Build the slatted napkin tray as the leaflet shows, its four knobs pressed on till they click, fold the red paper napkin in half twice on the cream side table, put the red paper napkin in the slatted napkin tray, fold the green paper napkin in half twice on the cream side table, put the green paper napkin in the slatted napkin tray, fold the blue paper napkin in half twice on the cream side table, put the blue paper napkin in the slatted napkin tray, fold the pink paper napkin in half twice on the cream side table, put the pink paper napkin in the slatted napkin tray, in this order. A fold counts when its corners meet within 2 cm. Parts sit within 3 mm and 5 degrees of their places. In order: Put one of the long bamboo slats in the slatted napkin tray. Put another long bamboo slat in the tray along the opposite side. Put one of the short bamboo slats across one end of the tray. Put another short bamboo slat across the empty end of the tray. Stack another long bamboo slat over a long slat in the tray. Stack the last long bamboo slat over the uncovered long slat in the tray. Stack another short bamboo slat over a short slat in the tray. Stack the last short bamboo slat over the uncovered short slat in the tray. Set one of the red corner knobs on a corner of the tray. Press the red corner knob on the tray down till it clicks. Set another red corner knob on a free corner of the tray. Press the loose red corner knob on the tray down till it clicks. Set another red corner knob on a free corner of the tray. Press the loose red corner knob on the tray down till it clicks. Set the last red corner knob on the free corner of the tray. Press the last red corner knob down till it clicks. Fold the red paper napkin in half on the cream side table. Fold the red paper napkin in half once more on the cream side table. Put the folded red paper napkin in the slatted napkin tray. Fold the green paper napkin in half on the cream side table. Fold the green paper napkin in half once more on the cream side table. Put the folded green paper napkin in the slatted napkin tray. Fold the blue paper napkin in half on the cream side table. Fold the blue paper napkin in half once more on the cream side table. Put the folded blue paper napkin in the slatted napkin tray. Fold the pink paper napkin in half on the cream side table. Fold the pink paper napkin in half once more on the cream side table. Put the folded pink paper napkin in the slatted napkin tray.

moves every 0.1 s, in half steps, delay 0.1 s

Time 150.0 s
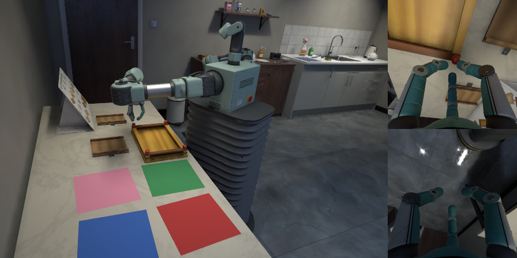C525 R532643702500600500407500464042t500471647i525515646m475514647e599572723 L430650593500600500461500408036t500527647i522487647m478487646e430591525

L555494648500490500500
L558496647500490500500
L555494638502490501500e499502649
L545494610
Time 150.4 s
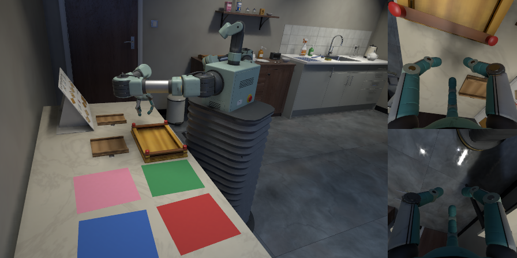C525 R532644702500600500407500464042t500471647i525515646m475514647e599572723 L439649617501600499466500406050t500533647i529484647m471484647e427590551

L534494582502496501500
L520498544
L509498519
hold
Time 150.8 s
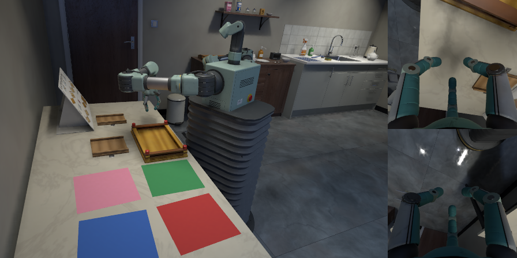C525 R532644702500600500407500464042t500471647i525515646m475514647e599572723 L444649631500600500468500405050t500533647i529484647m471484647e428590562

hold
hold
L501498498
hold
B496502507
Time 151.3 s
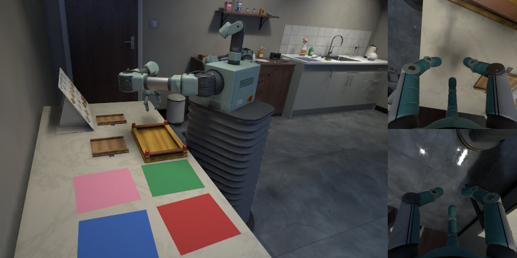C525 R532644702500600500407500464042t500471647i525515646m475514647e599572723 L444649631500600500468500405050t500533647i529484647m471484647e428590562

B489506519
B479510536
B471514550
B464516562
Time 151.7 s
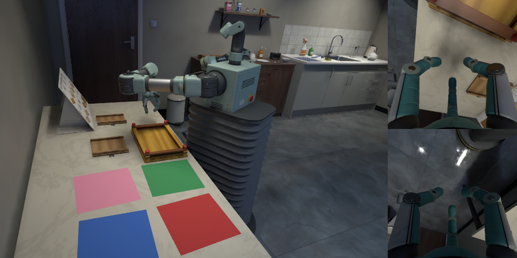C525 R526644693500600500410500456042t500471647i525515646m475514647e590572718 L444649615500600500476500403050t500533647i529484647m471484647e434590544

B459519570
B455520577
B453520580
B453519580
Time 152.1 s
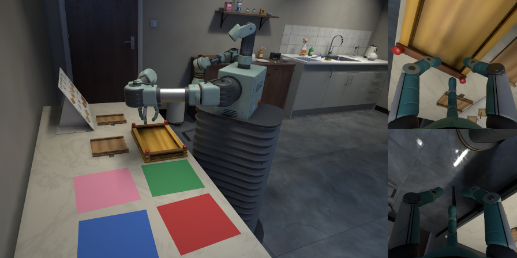C525 R514644667500600500421500438042t500471647i525515646m475514647e572572705 L449649573500600500497500400050t500533647i529484647m471484647e454590503

B455519577
B459518571
B465516561
B472513549
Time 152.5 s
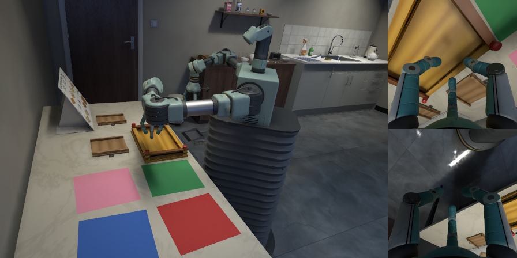C525 R507643638500600500436500423042t500471647i525515646m475514647e556572690 L465649533500600501518501402050t500533647i529484647m471484647e481591468

B480509535
B489505520
B496504510
B497507513
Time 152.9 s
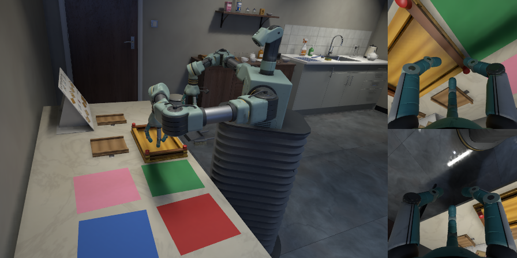C525 R506643631500600500440500420042t500471647i525515646m475514647e551572683 L469649524500600500523500403050t500533647i529484647m471484647e492591457

B493515526
B487523543
B483531556
B479537567
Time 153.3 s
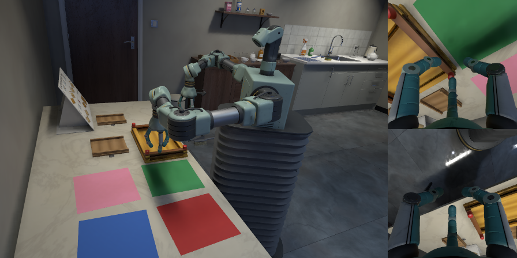C525 R501644614500600500449500414042t500471647i525515646m475514647e541572670 L475649503500600500533500406050t500533647i529484647m471484647e505590438

B477541574
B475543579
B475543580
B476542579
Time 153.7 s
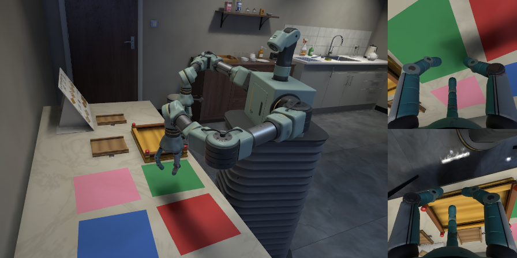C525 R497644575500600500468500405042t500471647i525515646m475514647e524572639 L495649462500600500552500415050t500533647i529484647m471484647e538590406

B477539574
B480535566
B483530555
B488523542
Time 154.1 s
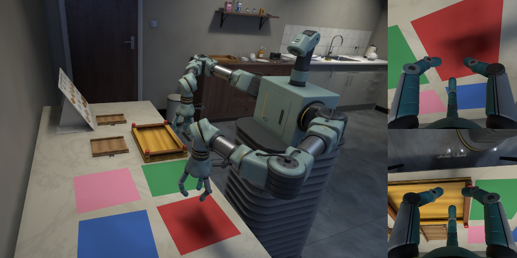C525 R500643541500600500486500401042t500471647i525515646m475514647e515572610 L520649430500600500567501426050t500533647i529484647m471484647e571590383

B492515528
hold
hold
hold
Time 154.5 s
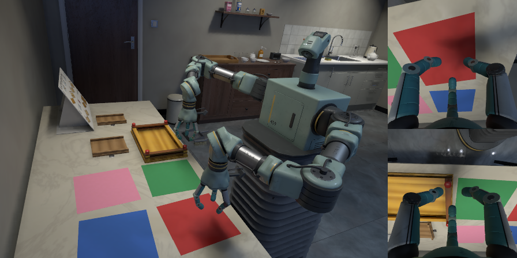C525 R502644534500600500491500400042t500471647i525515646m475514647e513572602 L526649423500600500571500429050t500533647i529484647m471484647e581591378

hold
hold
hold
hold
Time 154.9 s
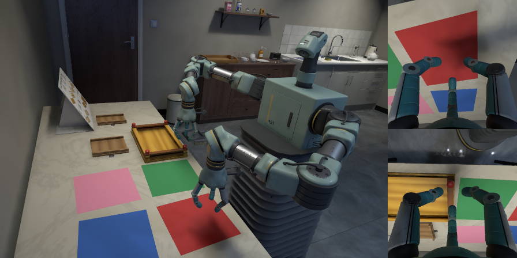C525 R502644534500600500491500400042t500471647i525515646m475514647e513572602 L526649423500600500571500429050t500533647i529484647m471484647e581590378

hold
hold
L498512506
L493530510500502500500
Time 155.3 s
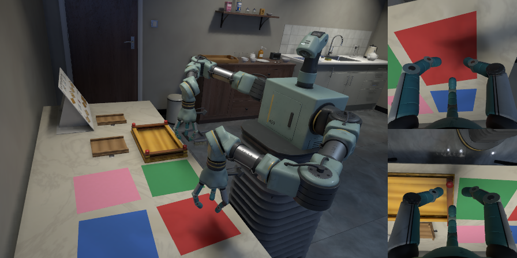C525 R502644534500600500491500400042t500471647i525515646m475514647e513572602 L526649423500600500571500429050t500533647i529484647m471484647e581591378

L487554518
L482568521500504500500
L484566518
L490554513
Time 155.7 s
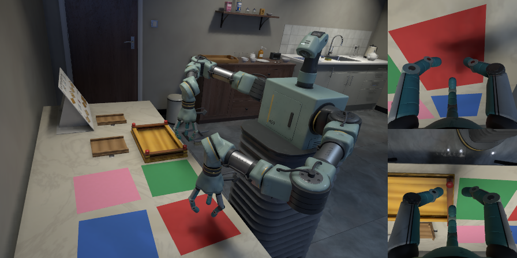C525 R502644534500600500491500400042t500471647i525515646m475514647e513572602 L523659426500600500569500428050t500533647i529484647m471484647e578598382

L498532506
L500514503
hold
hold
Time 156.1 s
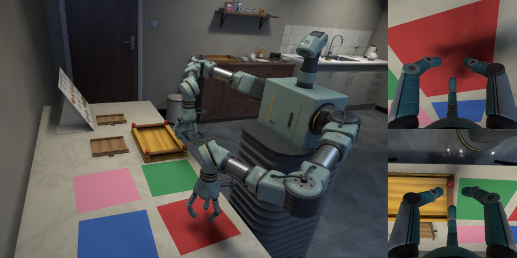C525 R502644534500600500491500400042t500471647i525515646m475514647e513572602 L522663427500600500569500428050t500533647i529484647m471484647e577601383

L503498500
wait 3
L505496496
hold
hold
L503498500
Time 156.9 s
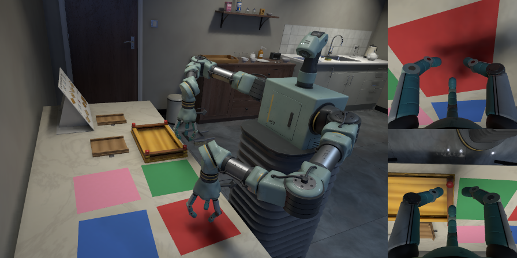C525 R502644534500600500491500400042t500471647i525515646m475514647e513572602 L523663427500600500569500428050t500533647i529484647m471484647e578601382

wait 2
L503514500
L502528501
L503538500
L503536500
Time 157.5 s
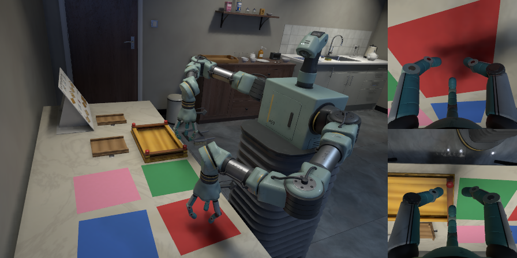C525 R502644534500600500491500400042t500471647i525515646m475514647e513572602 L523667427500600500569500428050t500533647i529484647m471484647e578604383

L503524500
hold
hold
hold
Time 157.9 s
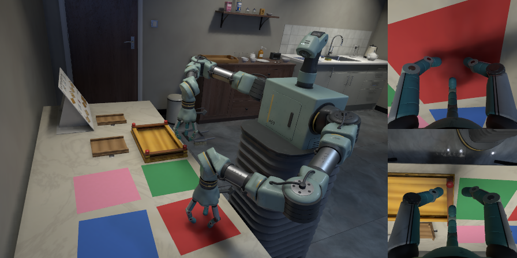C525 R502644534500600500491500400042t500471647i525515646m475514647e513572602 L523670427500600500569500428050t500533647i529484647m471484647e578606383

Lm500499500
hold
Li500499500
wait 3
L506502502
L518500513500502500500
L533500529500504500500
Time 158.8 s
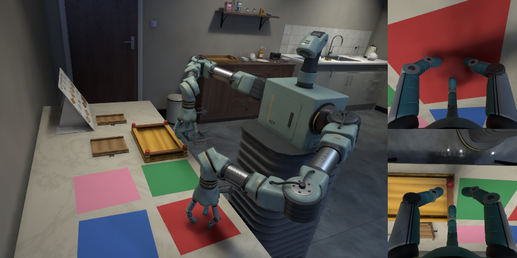C525 R502644534500600500491500400042t500471647i525515646m475514647e513572602 L523670427500600500569500428050t500533647i528483646m471484646e578605383

L554500552500506500500m500499501e502508501
L567500564500508500500i501499501e500510503
L567502564e498512506
L557502554501506498500
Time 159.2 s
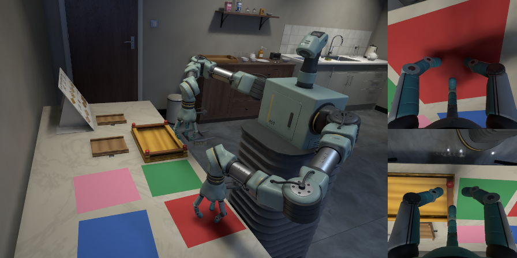C525 R502644534500600500491500400042t500471647i525515646m475514647e513572602 L533670437499600500566500425050t500533647i528483647m471483647e578606384

L537502535
R505498496t500496500i503502500m497502500 L520498517i502500501
R517504480491496498500 L509482504
R535510459479492495500 L510460497503502500500i502500500m501500500
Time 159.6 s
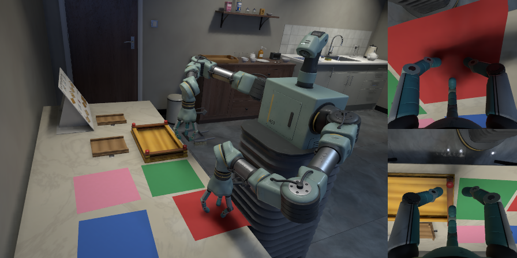C525 R502644533500600499491499400047t500468647i527516646m473516647e513572602 L536670441500600500565500424051t500533647i529483647m471483647e578606384

R562522429462484491500 L524442488514504508500
R587530403448478489500i501500500 L547438477529506519500i500501500
R604538383437474488500 L576456464547510530500i499501500
R611540373431472489500 L597478453560514540500
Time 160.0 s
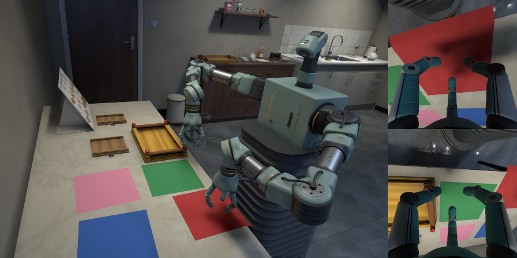C525 R514649519507597475501475403050t500467647i528516646m472516647e513580602 L541661438492599513563515423051t500533647i529483647m471483647e590604375

R607540375433474490500 L606496447565514543500
R602538382435476494500 L604500447564514545500
R592536392439480495500 L592502453557510544500
R584536403442484497500 L580504459551506542500
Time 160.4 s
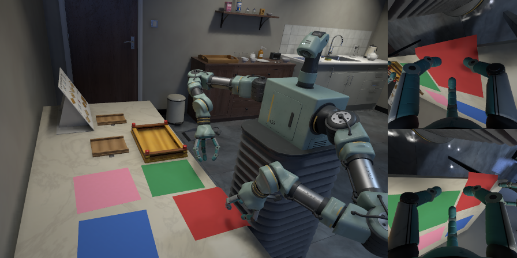C525 R531655498517581444512442419050t500467647i529516646m472516647e511594599 L558660431473583548548555432050t500533647i529484647m472483647e633610365

R578536411447488498500 L571508465546504539500e663470508
R565548422457500501500 L554526470535492533500e618478515
R550568432466516502500 L534552481524478525500
R530576453479530502500 L515566493513468517500
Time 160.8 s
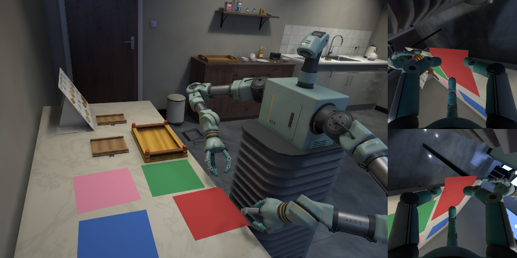C525 R542662483518564426514423437050t500467647i529516646m472516647e514613594 L567664426457564564537577448050t500533647i529484647m472483647e656606367

R514572471487534500500 L500564503507468508500
R502550487494528501500 L496542505502476504500
R498528496 L496522505
R500510500
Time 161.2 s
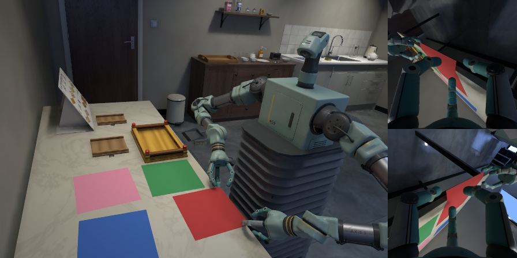C525 R543672479506560420504420440050t500467647i529516646m472516647e522630594 L567672426445560558541580456050t500533647i529484647m472483647e659609368

hold
hold
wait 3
R502498501 L499496504
R503498500
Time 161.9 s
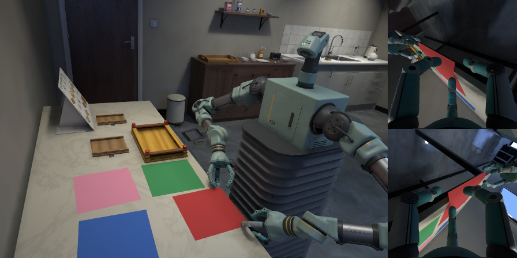C525 R543673479505560420504420440050t500467647i529516646m472516647e523630594 L566673426445560558542580456050t500533647i529484647m472483647e659609368

hold
hold
hold
R503498490 L492498514
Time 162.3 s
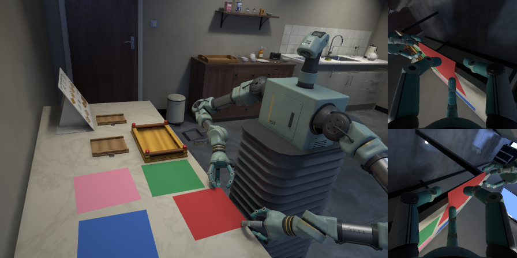C525 R543673479505560420504420440050t500467647i529516646m472516647e523630594 L566672426445560558542580456050t500533647i529484647m472483647e659609368

R503498475 L483498527
R509498464 L476498542
R511498461t500505500i497498500m504497500 L477498545t500495500i495502500m504503500
R514496471t500506500i496498500m505497500 L484496538i495503500m505503500
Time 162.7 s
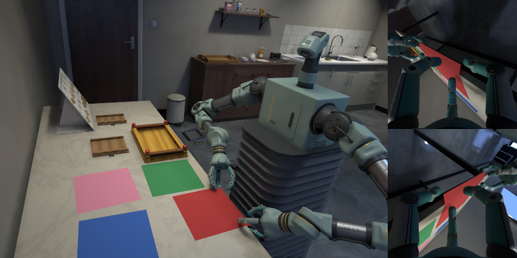C525 R544673474505560420504420440048t500468647i528516646m472516647e522633589 L563673431445560558542580456048t500532647i528484647m472483647e656614369

R511496481t500506500i496498500m505497500 L493494527t500494500i495503500m505503500
R510494490t500506500i496498500m505497500 L498494516t500494500i495503500m505503500
R508494493t500506500i496498500m505497500 L500494513t500495500i495503500m505503500
R506494495t500506500i496498500m505497500 L499494512t500494500i495503500m505503500
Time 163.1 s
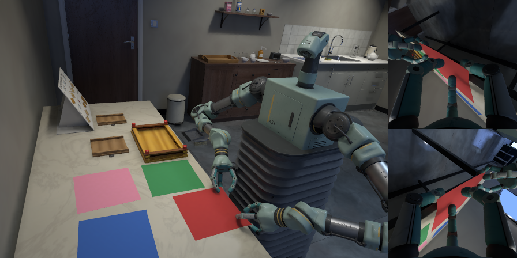C525 R546672471505560420504420440034t500477647i523513646m478512647e522635585 L562672435445560557542580456033t500524647i521488647m478487647e654617370

R506494495t500506500i496498500m505497500 L499494512t500495500i494503500m505503500
R505494496t500506500i496498500m505497500 L498494509t500495500i494503500m505503500
R505494496t500506500i496498500m505497500 L500492507t500495500i494503500m505503500
R503494500t500506499i496497500m506497499 L502492504t500495500i494503500m505503500
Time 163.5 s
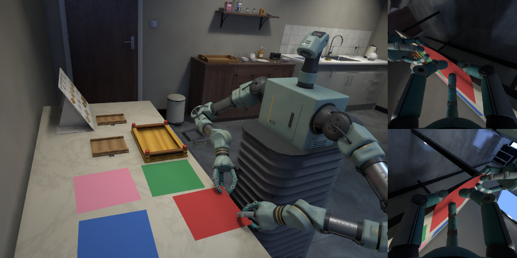C525 R546672470505560420504420440022t500484647i519511647m484509647e521636584 L561672436445560558542580456020t500518647i515491647m484491647e654617370

R502494504t500506499i496497500m506497499 L503492502t500495499i494503499m506504499
R501494506t500505500i496497500m505497500 L504494498t500495500i494504499m506504499
R500494507t500504500i496498500m504498500 L502494497t500495500i495503499m505503499
R498494506t500504500i496498500m504498500 L502494497t500496500i496503500m504503500
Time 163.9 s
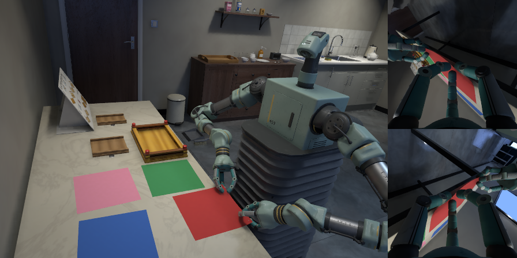C525 R546671471505560420504420440009t500490647i514508647m490506647e521636584 L562671436445560557541580456006t500512647i508495647m491495646e654617370

R498494506t500505500i495498500m505497500 L502494497t500495500i496503500m504502500
R498494506i495497500m505497500 L502494497t500495500i496503500m504502500
R498494506t500505500i495497500m505497499 L502494497t500494500i495503500m505503500
Rt500507500i495497500m507496499 Lt500493499i494504499m505503499
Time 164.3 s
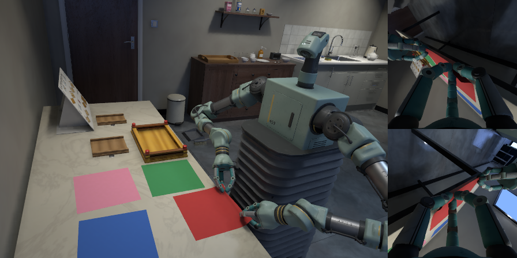C525 R546670471505560420504420440002t500493648i509506647m492505649e521635585 L562670435445560557542580456001t500509649i506495649m493495648e654616370

Ri495497499m503498498 Lt500497498i493505498m507504499
Rt500503498i494496499 Lt500492496i493505495m506504496
Ri493495498 Lt500488494i489508492m511507493
Rt500506497i496497498m505495497
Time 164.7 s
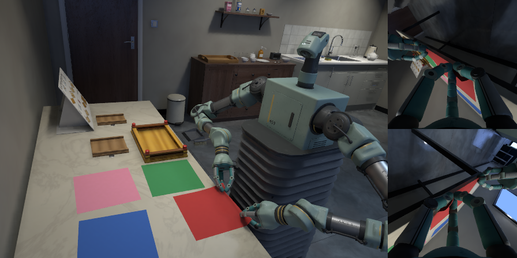C525 R546670471505560420504420440001t500493649i507505649m492506648e521635585 L562670435445560557542580456000t500509648i505495649m494495648e654615369

Rt500511496i493495495m509493495 Li489508493
Rt500512495i491494494m511492494
hold
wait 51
R497486498505500486500 L494486501507500488500
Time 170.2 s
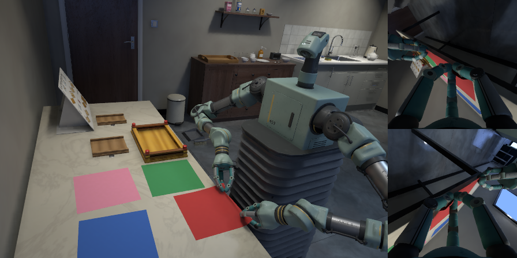C525 R546670471505560420504420440001t500495649i507506649m493507649e521635585 L562670435445560558542580456000t500509648i505495649m495495648e654615369

R490474493510500473500 L488474499515500473500
R483464490514500461500 L481464496520500463500
R478460489514500454500 L475460494525500456500
R474458488515502449500 L472458491529498454500
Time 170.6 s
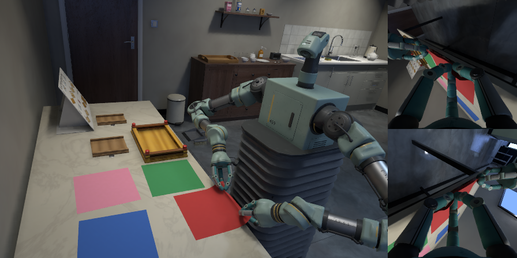C525 R543665470519563425487426434001t500495649i507506649m493507649e514627582 L559665434457564564558574465000t500509648i505495649m495495648e648614368

R470454487514504444500 L468452489533496452500
R463450485514506441500 L465450487534494451500
R457448481513508435500 L459448485538494449500
R449448478514512431500e479466477 L451448482542490444500
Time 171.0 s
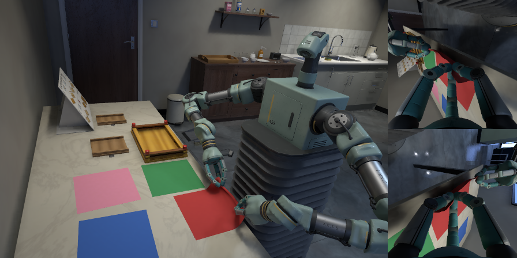C525 R538658467537560429462440430000t500495649i507506648m493507649e507614579 L553658432473560576578560481000t500509648i505495649m494495648e638614367

R445448474515516426500e491496476 L444448478547486440500
R440452473515520422500e499518474 L436454475548480436500
R436460472515524419500e498520469 L433462473547476433500
R431472472518528419500 L430474470544472433500
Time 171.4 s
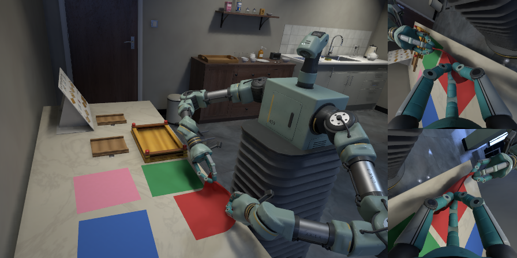C525 R527651462552546429433470432000t500495649i507506648m493507649e505614575 L543650427483545587596529503000t500509648i505495649m494495648e624614367

R430486470519532420500 L431486469543468432500e429518519
R434502471523536425500e511546466 L433502470537464433500e440538528
R437514474527538430500e518560469 L436516472533462432500e449550535
R444526478530538435500e523564469 L443526476526462435500e456548532
